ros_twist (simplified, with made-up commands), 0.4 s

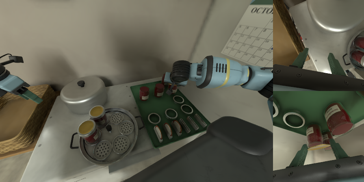R 514 -434 125, 46 -42 -78, 68 73 1, 65. L 605 255 204, 13 -11 -99, -67 -74 -1, 58. Base. Camera 176 -34 497, 67 -30 -68, -41 -91 0

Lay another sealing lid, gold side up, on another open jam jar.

right_twist: {linear: {x: 0.103, y: -0.022, z: 0.015}, angular: {x: -0.27, y: -0.31, z: 0.28}}
right_gripper: {position: 0.061}
left_twist: {linear: {x: 0.000, y: 0.000, z: 0.000}, angular: {x: 0.00, y: 0.00, z: 0.00}}
left_gripper: {position: 0.058}
cmd_vel: {linear: {x: 0.000, y: 0.000}, angular: {z: 0.000}}
